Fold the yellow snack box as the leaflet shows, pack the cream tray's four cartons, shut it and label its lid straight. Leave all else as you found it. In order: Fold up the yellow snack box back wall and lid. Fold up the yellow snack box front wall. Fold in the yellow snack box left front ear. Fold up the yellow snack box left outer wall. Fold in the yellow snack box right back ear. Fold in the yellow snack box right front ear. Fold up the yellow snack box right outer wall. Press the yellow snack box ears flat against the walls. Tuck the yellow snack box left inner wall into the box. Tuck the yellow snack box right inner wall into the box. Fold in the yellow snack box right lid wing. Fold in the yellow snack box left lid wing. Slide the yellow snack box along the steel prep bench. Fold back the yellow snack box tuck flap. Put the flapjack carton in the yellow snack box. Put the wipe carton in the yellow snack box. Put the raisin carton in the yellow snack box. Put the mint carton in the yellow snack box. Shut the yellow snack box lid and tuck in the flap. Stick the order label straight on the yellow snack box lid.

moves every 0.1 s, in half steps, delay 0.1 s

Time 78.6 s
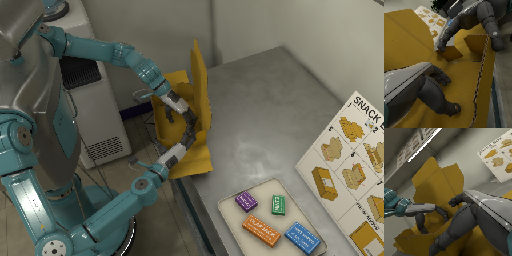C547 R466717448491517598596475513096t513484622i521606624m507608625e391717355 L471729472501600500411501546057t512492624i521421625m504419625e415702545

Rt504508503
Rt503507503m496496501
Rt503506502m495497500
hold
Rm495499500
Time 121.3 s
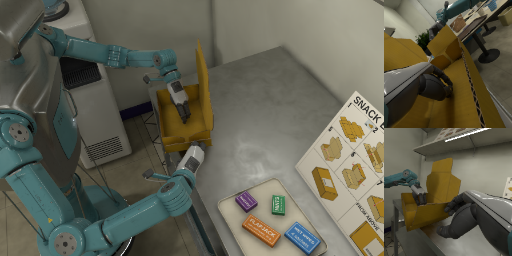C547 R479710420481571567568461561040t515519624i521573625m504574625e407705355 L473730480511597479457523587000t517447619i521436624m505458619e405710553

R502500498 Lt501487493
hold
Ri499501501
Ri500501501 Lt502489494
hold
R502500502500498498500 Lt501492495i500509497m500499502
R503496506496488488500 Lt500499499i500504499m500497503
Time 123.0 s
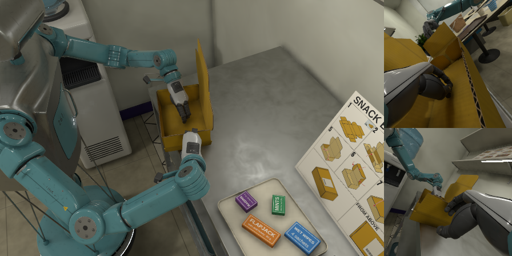C547 R480706423487584553515449585040t515519624i521574625m504574625e420700364 L473730480511597479457524587000t517444618i521437624m505459619e406710553

R500490512492474475500
R500490526494482483500
R498490543495490491500m500501501e514490514 Lt502489494
R496490555495496497500 Lt501496498i500506498m500498503
R494492561494498499500 Lt500503501i500501500m500496504
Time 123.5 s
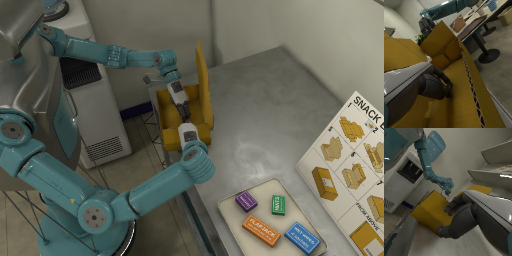C547 R479703429494589546489454588040t515519624i521574626m504574625e425697369 L473731480511597479457524587000t517443617i521437624m505459619e406710553

R493498564488500500500 Lt499510504i501496501m499493505
R493502564482500499500 Lt498513505i501493502m499493506
R494508561475500497500 Lt498511504
R494516559469500496500 Lt499504502i500499500m500494505
R495524551463500495500m499502500 Lt500494497i499510497m500497503
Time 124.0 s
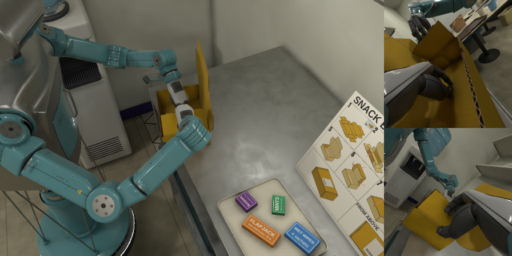C547 R477703444495594534488466593040t515519624i521574626m504574626e430695376 L473730480511597479457523587000t517449620i522431626m505458619e405710553

R496528541463500495500m499502499 Lt501484491i499517494m500500501
R499520524477500495500i500502500 L498520502
Ri500503500 Lt501486493i499511496
Rm501500500 Lt501488495
Ri500504500m501499500
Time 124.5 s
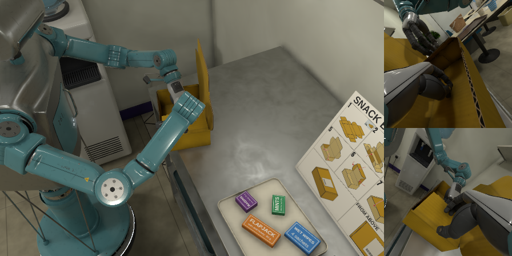C547 R476707452499599511487489599040t515519624i521572625m503576625e434691382 L473731480511597479457523587000t517444618i521437623m505458619e406710553

Lt502489494
R501506504490502499500i500504500 Lt502488493
R501514508475502497500i500504501 Lt502491494i500509497m500499502
R502518512465500497500 Lt500499498i500504499m500497503
R501520510461500495500 Lt499507502i500499501m500495505
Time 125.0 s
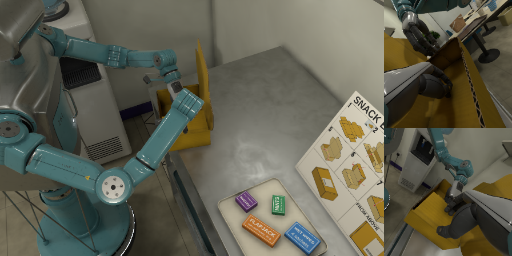C547 R476708452500600503487497599040t515519624i521575625m504575625e435690384 L473731480511597479457523587000t516443618i521436624m505458619e406710553

R501520506461500495500 Lt498513504i500494502m499493506
R501522504461500495500 Lt498512504
R502526500469500496500i499500500
R503532494482500499500i500499500 Lt499504502i500501500m499494505
R504536487502500500500 Lt500493497i500510497m500497503
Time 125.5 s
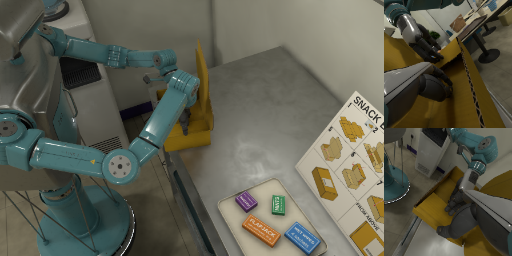C547 R476713452504595470488530595041t515519624i521577626m504575625e439684393 L473730480511597479457524587000t517449619i521431626m505458619e406710553

R503538481521500503500i500498500m500500501 Lt502483491i500517494m500500501
R503538479535500505500 Lt501484492
R503536481539500505500 Li499511496
R504526485531502504500 Lm500500502
R505514491 Lt502489495
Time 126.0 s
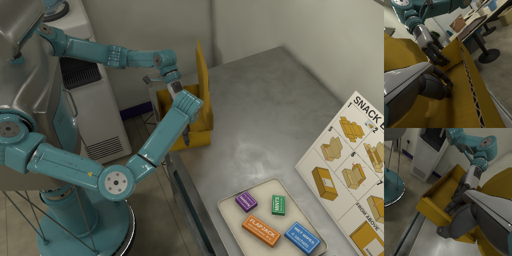C547 R477722449501599488487512598041t515519624i521575626m504575625e434692385 L473731480511597479457524587000t517443617i522437624m505458619e405710553

Rm499499500
R502504500502500500500 Lt502489494
Ri501499499 Lt501492495i500509497m500499502
Lt500500499i500504499m500497503
Rt500502500m500499500 Lt499507502i500498501m499495505
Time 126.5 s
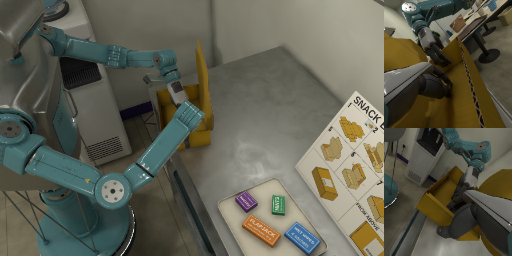C547 R477724448501600495488505599041t515519624i521575626m504575625e433695382 L473731480511597479457523587000t516443618i521437624m505458619e406710553

R501504496504500501500t500505500i500501500 Lt498514505i500493502m499492506
R503508494508500501500 Lt498512504
R503508494508500501500t500505500 Li500495501
Rt500504500m501499500 Lt499501500i500504499m500495504
Rt500504500 Lt500491496i499513497m500498503
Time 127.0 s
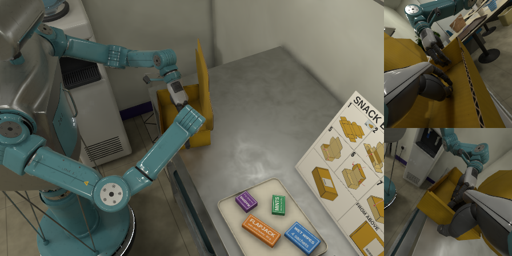C547 R477724448500600500487500599037t515523624i521576625m503575625e431696381 L473730480511597479457523587000t517449619i521430626m505458619e406710553

Rt500504500 Lt502484491i499517494m500500501
Rt500504500 Lt501485492
Rt500504500 Lt501488494
Rt500504500 Lt501490495m500500502
hold
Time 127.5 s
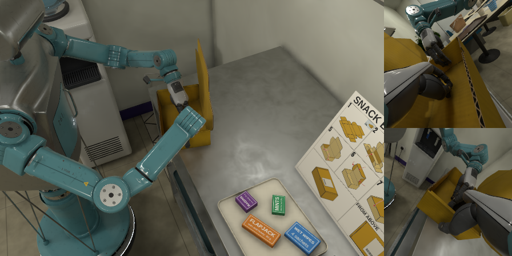C547 R477724448500600500488500599031t515529624i521576625m504575625e431696381 L473731480511597479457524587000t517442617i521436624m505459619e406710553

Rt500503500 Lt502490495
Rt500503500
Rt500503500 Lt501494497i500509498m500499503
Rt500503500 Lt500502500i500503500m500496504
Rt500501499i500499500 Lt499509503i500498501m499494505
Rt501512496i499491499m500494499 Lt498514505i500494502m499492506
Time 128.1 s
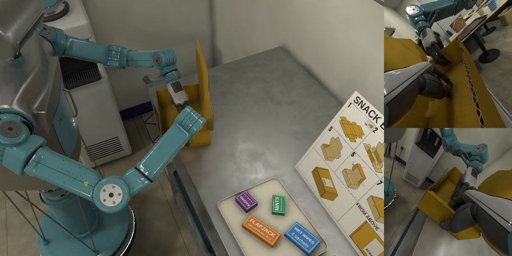C547 R477724448500600500488500599027t516534625i521576625m504575626e431696381 L473730480511597479457523587000t517444618i521436624m505458619e406710553

Rt502523490i499484497m500491497 Li500494501
Rt503527488i499482496m500489497 Li500495501
Lt499502501i500503499m500494504
Rt503525489i500485496m500491498 Lt500491496i499512497m500498503
Lt501484491i499517494m500500501
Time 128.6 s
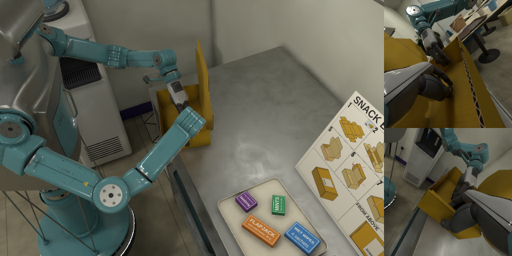C547 R477725447500600500488500599018t516537623i521571625m504571625e431696381 L473730480511597479457523587000t517448620i521433625m505458619e405710553

Lt501485492
hold
Lt501489495
hold
hold
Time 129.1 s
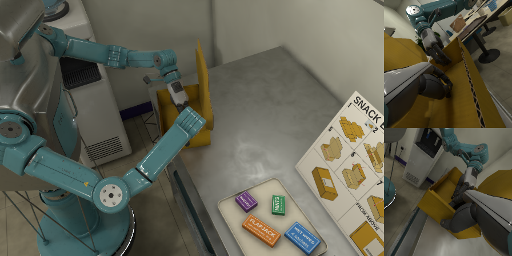C547 R477725447500600500488500599018t516537623i521570625m504571625e431696381 L473731480511597479457524587000t517443618i521436624m505459619e406710553

Lt502489494m500500502
Lt501494496i500509498m500498503
Lt500501500i500503500m500496504
Lt499509503i500498501m499494505
Lt498514504i500494501m499492505
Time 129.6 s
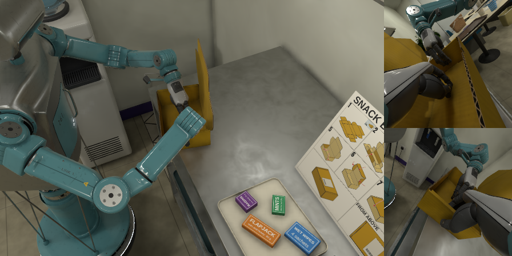C547 R477725447500600500488500599018t516537623i521570624m504571625e431696381 L473730480511597479457524587000t517444618i521436624m505458619e405710553

hold
hold
Lt499498499i500506499m500496504
Lt501488495i500514497m500499503
Lt501484492i499517495m500500502
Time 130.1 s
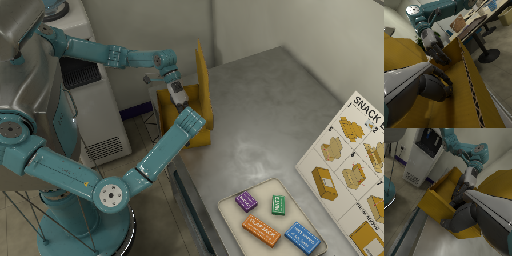C547 R477725447500600500488500599016t516538623i521569624m504570625e431696381 L473731480511597479457523587000t517448619i521432625m505458619e405710553

Lt501486493
Lt501490495
hold
hold
hold
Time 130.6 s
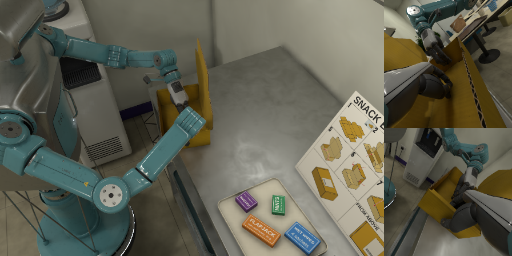C547 R477725447500600500488500599014t516539623i521568624m504569625e431696381 L473731480511597479457524587000t517441617i521435624m505460618e405710553

hold
Lt500498499i500508498m500496504
Lt499505502i500502500m499494505
Lt498513505i500497501m499491506
Lt498514505i500495501
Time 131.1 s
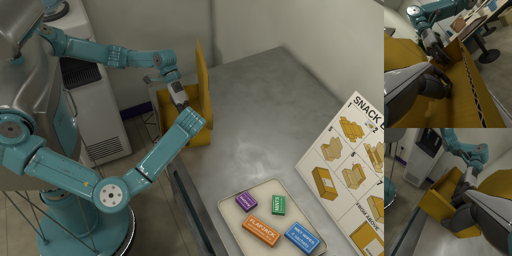C547 R477725447500600500488500599014t516539623i521568624m504569624e431696381 L473731480511597479457524587000t517444618i521435625m505460619e405710553

Lm499491506
Rt502522490i499489497
Lt499498499i500506498m500495504
Rt502524490i499487497m500493498 Lt501488494i500514496m500498503
Lt501484492i499516495m500499502
